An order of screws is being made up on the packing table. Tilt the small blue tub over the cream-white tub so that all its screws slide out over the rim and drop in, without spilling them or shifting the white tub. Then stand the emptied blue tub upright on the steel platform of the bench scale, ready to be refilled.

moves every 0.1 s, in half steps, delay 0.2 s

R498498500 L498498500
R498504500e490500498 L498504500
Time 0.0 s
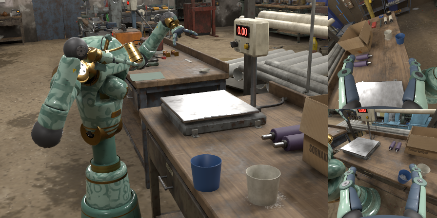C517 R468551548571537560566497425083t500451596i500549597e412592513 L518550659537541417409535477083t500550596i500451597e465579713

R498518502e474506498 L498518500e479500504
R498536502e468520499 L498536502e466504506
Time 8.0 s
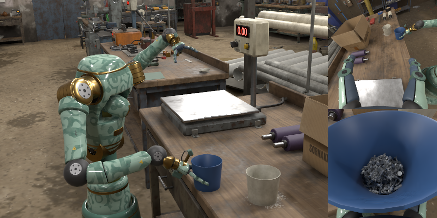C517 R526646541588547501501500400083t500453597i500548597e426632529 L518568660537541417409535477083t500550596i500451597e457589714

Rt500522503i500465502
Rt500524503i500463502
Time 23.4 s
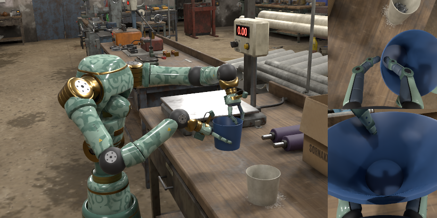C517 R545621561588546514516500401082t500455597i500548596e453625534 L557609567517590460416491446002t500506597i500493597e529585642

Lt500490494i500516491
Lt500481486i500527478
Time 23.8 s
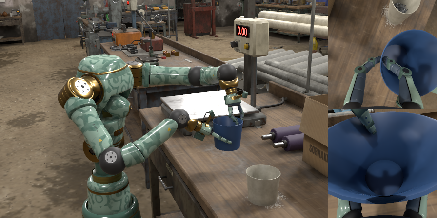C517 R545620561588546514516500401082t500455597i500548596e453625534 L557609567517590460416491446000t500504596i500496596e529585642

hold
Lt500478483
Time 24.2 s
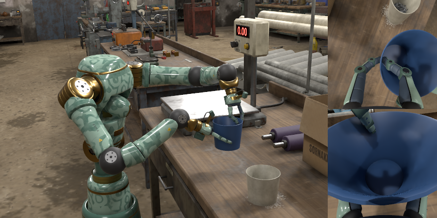C517 R545620561588546515516500401082t500455597i500548596e453625534 L557610567517590460416491446000t500503595i500496596e529586642

Rt500517502i500472503
Rt500501500i500500501
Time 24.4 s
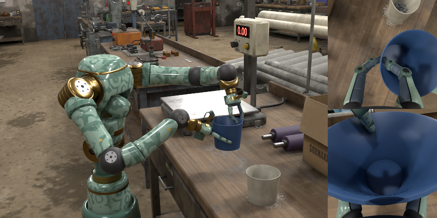C517 R545620561588546515516500401082t500455597i500548596e453625534 L557610567517590460416491446000t500503595i500496596e529586642

Rt500498500i500502500
Rt500497500i500504499
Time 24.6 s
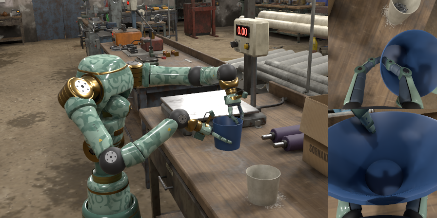C517 R545620561588546514516500401083t500454596i500549596e453625534 L557610567517590460416491446000t500503595i500496596e529586642

Rt500490496i500508495
Rt500485491i500513491
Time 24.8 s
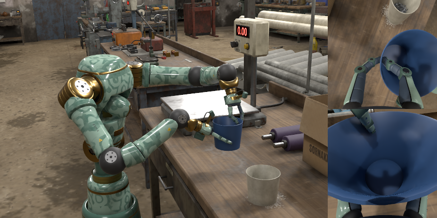C517 R545621561588546514516500401083t500452596i500552595e453625534 L557610567517590460416492446000t500503595i500496596e529586642

Rt500488493i500509494
Rt500495496i500504497
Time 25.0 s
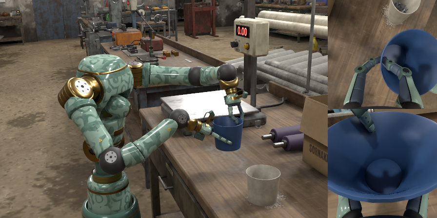C517 R545621561588546514516500401083t500444593i500558592e453625534 L557610567517590460416492446000t500503595i500496596e529585642

hold
Rt500501500
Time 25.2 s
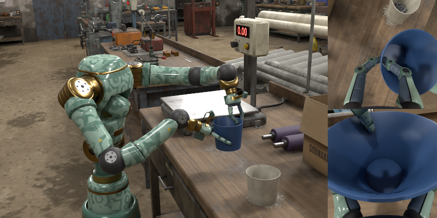C517 R545621561588546514516500401083t500438589i500562589e453625534 L557610567517590460416492446000t500503595i500496596e529585642

hold
Ri500499501
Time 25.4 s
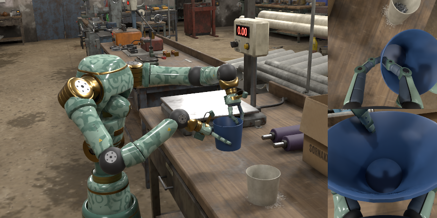C517 R545621561588546514516500401083t500439589i500562589e453625534 L557610567517590460416492446000t500503595i500496596e529585642

R488498500
R470496497
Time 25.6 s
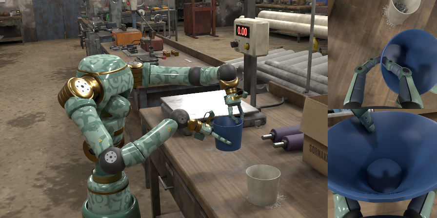C517 R545620561588546514516500401083t500439589i500561589e453625534 L557610567517590460416492446000t500503595i500496596e529585642

R449492491e464500475
R429490488
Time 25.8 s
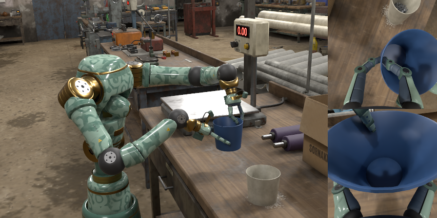C517 R542620561588546514516500401083t500439589i500561590e451626533 L557610567517590460416492446000t500503595i500496596e529585642

R417488488 L496496510500496500500
R413488487 L494492523498490502500
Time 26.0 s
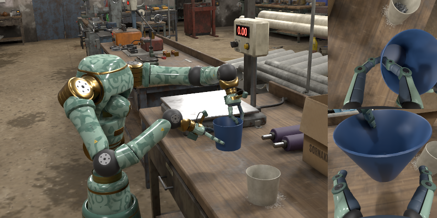C517 R535619560588546514516500401083t500439589i500561590e445626530 L557609567517590460416492446000t500503595i500496596e529585642

R419490488 L492488545498484502500
R429490490 L490488567498480502500
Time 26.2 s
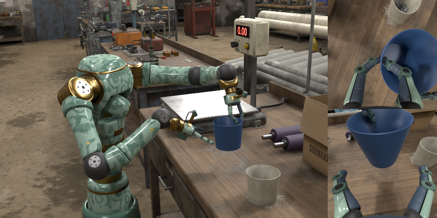C517 R526618558588546514516501401083t500439589i500561590e438626526 L557609569518590460418491443000t500503595i500496596e529585644

R448492493 L491490590496478501500
R476496498 L488492604496478501500
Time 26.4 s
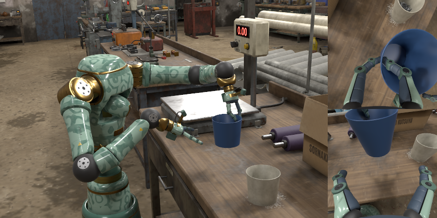C517 R518617557588546514516501401083t500439589i500561590e431626524 L556608576520590461423490437000t500503595i500496596e529585651

R494498501 L487494611497480504500
L489494614497482504500
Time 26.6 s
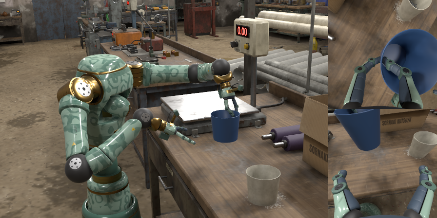C517 R515617556588546514516501401083t500439589i500561590e428625523 L555607587523589461428488431000t500503595i500496596e527586662

L487496611498482502500
L487496611498484502500
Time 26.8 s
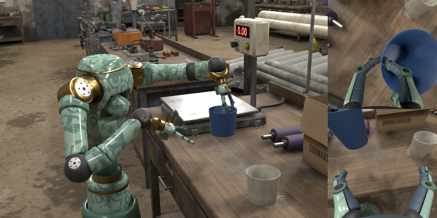C517 R515617556588546514516501401083t500439589i500561590e428625523 L554607599524589462433487427000t500503595i500496596e524586673

L487496611498484502500
L487496611498484502500
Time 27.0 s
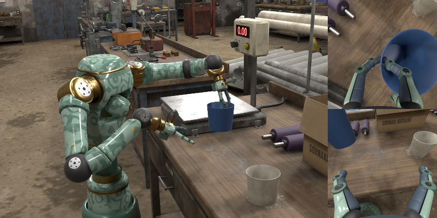C517 R516617556588546514516501401083t500439589i500561590e428625523 L553606614526589463439485422000t500503595i500496596e518585684

L487498611498486502500
L487498611498486502500
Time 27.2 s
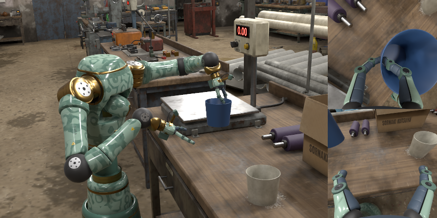C517 R516617557588546514516500401083t500439589i500561590e428625523 L552606623528589463443484419000t500503595i500496596e511583693

L487498611498486502500
L485498611498486502500
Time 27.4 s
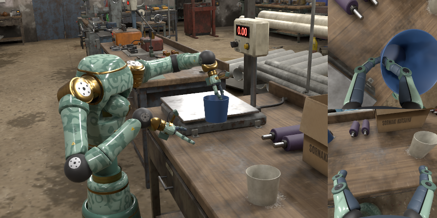C517 R516617557588546514516500401083t500439589i500561590e428625523 L551606635529589464447483417000t500503595i500496596e502580701

L487498611500484502500e418480541
L487500611500484502500e424490531
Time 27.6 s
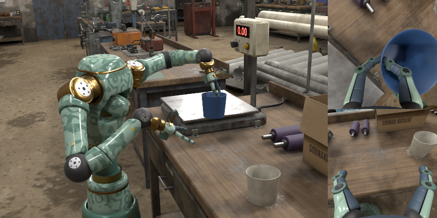C517 R516617557588546514516500401083t500439589i500561590e428625523 L549606647530588464452482414000t500503595i500496596e492576707

L487500611498486502500
L485500611498486502500
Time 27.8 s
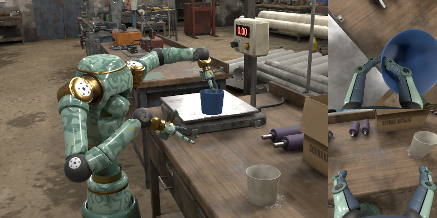C517 R516617557588546514516500401083t500439589i500561590e429625523 L548607659532589466457482411000t500503595i500496596e483575711

L485502609498484500500
L487502609498484500500
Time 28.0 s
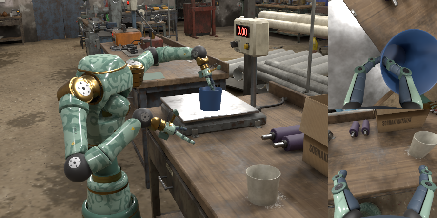C517 R516617557588546514516500401083t500439589i500561590e428625523 L547607671533588467462480410000t500503595i500496596e476574713

L487502611498484502500
L485504611498482502500
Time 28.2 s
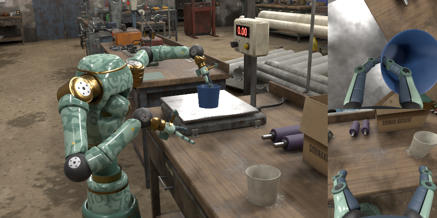C517 R516617557588546514516500401083t500439589i500561590e428625523 L546607683535588468468479408000t500503595i500496596e470573714

L486504607498482502500e477508502
L487506601498482502500e487512502
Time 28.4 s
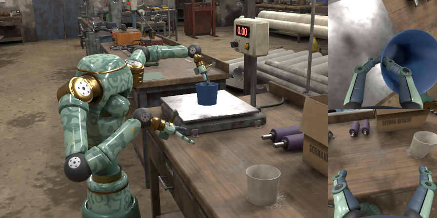C517 R516617557588546514516500401083t500439589i500561590e428625523 L545608696537588470474478406000t500503595i500496596e466573714

L489508589498482502500
L489510577498484502500
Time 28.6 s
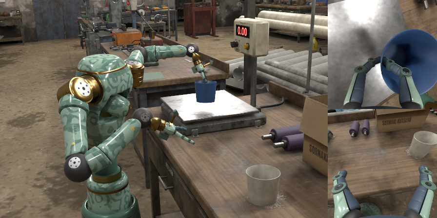C517 R516617557588546514516500401083t500439589i500561590e428625523 L543609707538588471481477405000t500503595i500496596e464574714

L492512559498488502500
L494516544
